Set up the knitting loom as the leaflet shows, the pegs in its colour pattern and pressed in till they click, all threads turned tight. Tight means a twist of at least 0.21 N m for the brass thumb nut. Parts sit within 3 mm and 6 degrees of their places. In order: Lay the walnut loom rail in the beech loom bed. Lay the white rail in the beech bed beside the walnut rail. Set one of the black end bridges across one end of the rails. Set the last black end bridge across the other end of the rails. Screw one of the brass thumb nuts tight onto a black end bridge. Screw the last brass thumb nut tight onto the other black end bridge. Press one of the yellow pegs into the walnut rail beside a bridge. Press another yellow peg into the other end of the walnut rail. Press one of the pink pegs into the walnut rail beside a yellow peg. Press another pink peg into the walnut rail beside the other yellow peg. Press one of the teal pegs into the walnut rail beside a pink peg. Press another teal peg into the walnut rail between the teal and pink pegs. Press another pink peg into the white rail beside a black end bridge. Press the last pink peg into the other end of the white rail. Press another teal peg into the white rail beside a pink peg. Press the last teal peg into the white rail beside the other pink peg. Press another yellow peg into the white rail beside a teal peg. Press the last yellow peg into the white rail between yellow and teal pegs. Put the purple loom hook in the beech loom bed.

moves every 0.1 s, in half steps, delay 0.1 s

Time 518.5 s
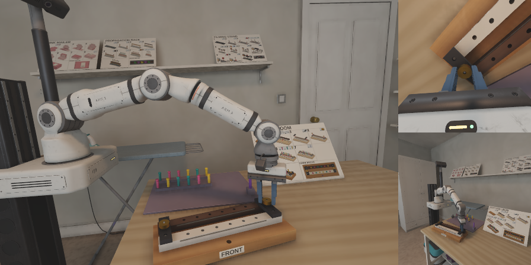C509 R549583385500600500415500552029e468482401

R502502500500608498500
R502502500500592498500
R502502500500568498500
R502502500500538498500
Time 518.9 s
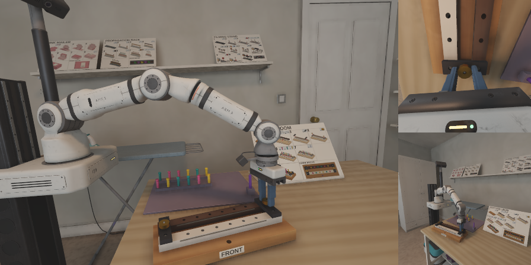C509 R549583385499600500473500596029e468482401

hold
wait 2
R500500500500500500500
hold
hold
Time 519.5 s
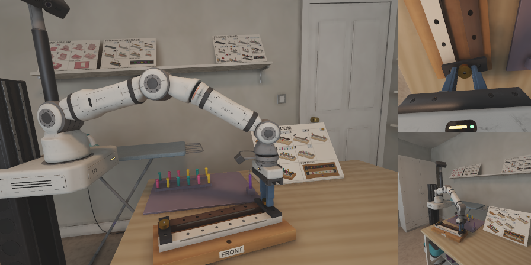C509 R549583385500600500489500599029e468482401

hold
R500500500500500500510
R500500500500500500509
hold
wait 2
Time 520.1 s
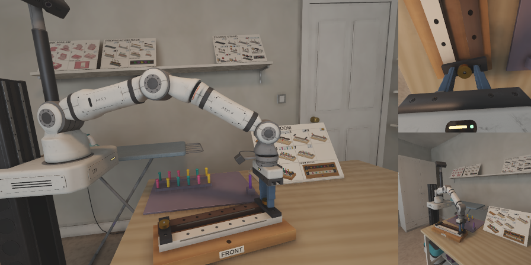C509 R549584385500600500489500599038e468482401

hold
R500500500500492500500
R500500500500472500500
R502498500500444500500
R500498500498416500500
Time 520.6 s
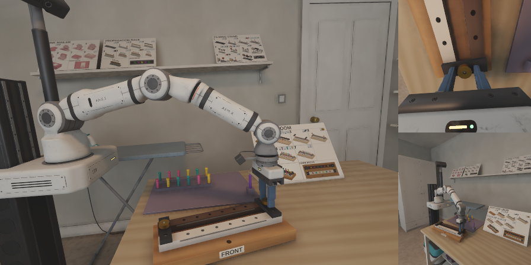C509 R549584385500600500480500598038e468482401

R500498500498398500500
R500498500500390500500
R500498500500390500500
R500500498500390500500
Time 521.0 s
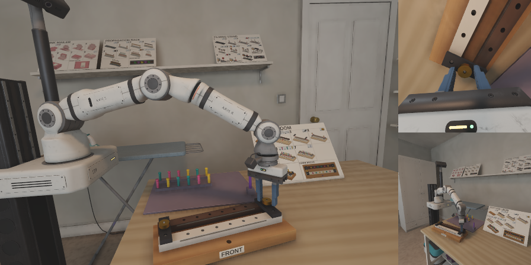C509 R549583385500600500423500563038e468482401

R500500500500388500500
R500500500500388500500
R498498500500390500500
R498498500500390500500
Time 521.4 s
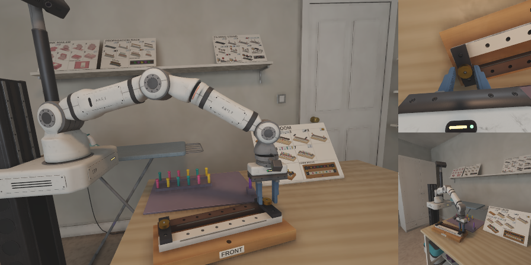C509 R549583385500600500401500488038e468482401

R500500500498390500500
R500500500498390500500
R500500500500388502500
R500498500500388502500
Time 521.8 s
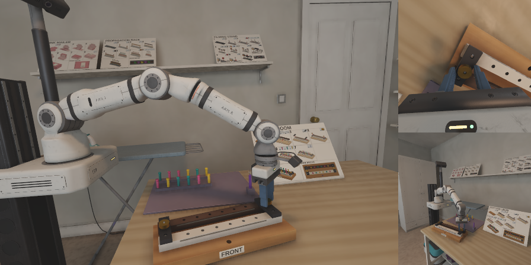C509 R549583385501600500439500421038e468482401

R500500500500390500500
R498500500498390500500
R498500500498390500500
R500498500500388500500
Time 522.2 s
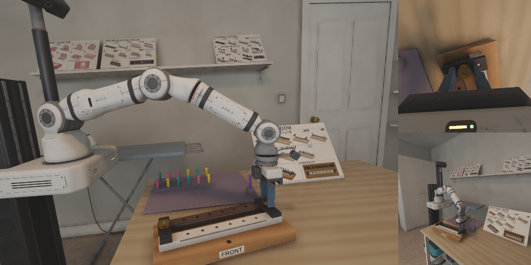C509 R549583385500600500515500401038e468482401

R500498500500388500500
R500500500500390500500
R500500500500390500500
R500500500498390500500
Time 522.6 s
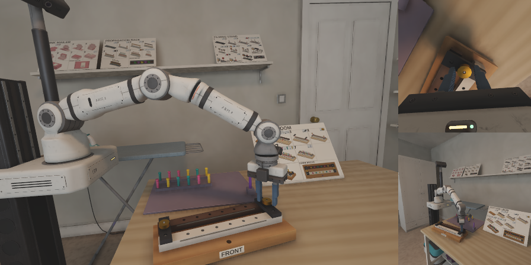C509 R549583385500600500582500442038e468482401

R500498500498390500500
R498498500500388500500
R498500500500396500500
R500500498500418500500
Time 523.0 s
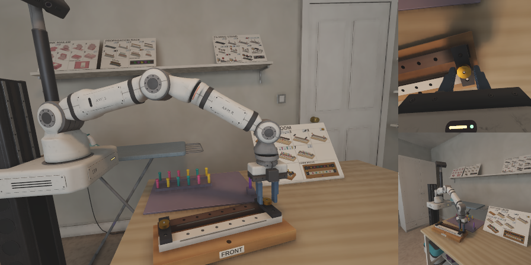C509 R549583385500600500598500518038e468482401

R500500500500444500500
R500500500500472500500
hold
hold
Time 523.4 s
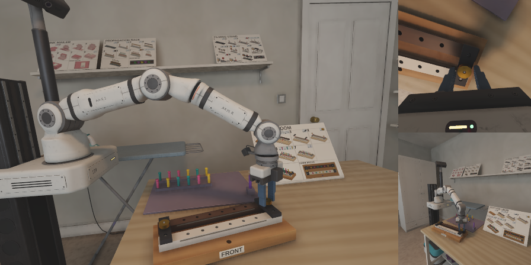C509 R549583385500600500581500558038e468482401

R500498500500500500462
hold
hold
hold
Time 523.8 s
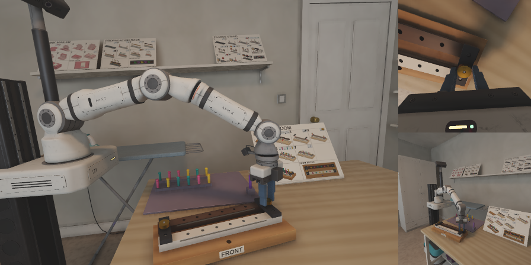C509 R549583385500600500581500559030e468482401

R500500500500502500500
R500500500500520500500
R500500500500542500500
R500500500500570500500
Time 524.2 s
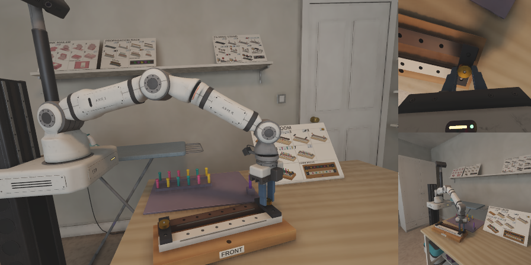C509 R549583385499600500586500551029e468482401

R500500500500594500500
R500500502500608498500
R500500502500612498500
R500500502502610500500
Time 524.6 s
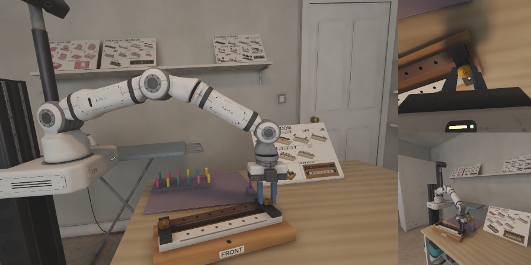C509 R549583385500600500599500485029e468482401

R500500502501610498500
R502500501500610498500
R502500501500612500500
R502500501501612498500
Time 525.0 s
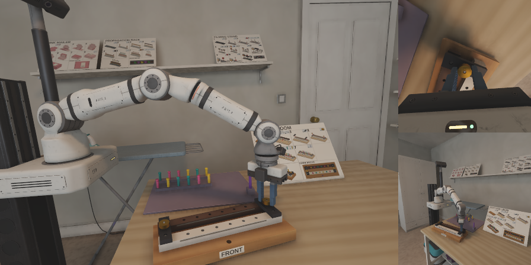C509 R549583385499600500559500419029e468482401

R502500500501610498500
R502500500500610498500
R502500500500610500500
R502500500500612498500
